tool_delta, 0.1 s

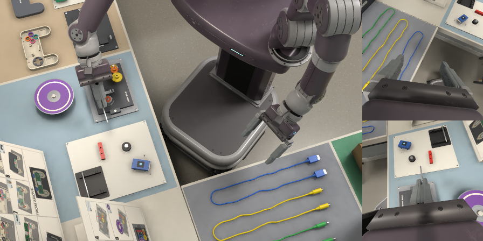R -175 1445 681, 21 75 -63, -95 -1 -32, 3. L 276 1415 539, -51 74 -43, -59 7 81, 94. Base. Camera 1521, 4 92 40, 100 -4 0

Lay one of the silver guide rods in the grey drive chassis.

R463481470501499500498 L500500500 B500500500
